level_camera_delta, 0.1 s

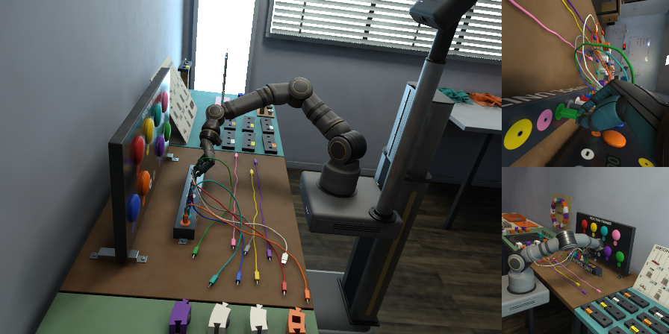R -106 654 1114, -56 76 -34, 51 -1 -86, 0, tips 10 34 104, 14 46 106, 5 37 55. Base. Camera 734, 6 48 88, 99 -12 0

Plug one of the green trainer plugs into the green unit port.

R498511502501500499500t504511496i502487495m500500499 B500500500
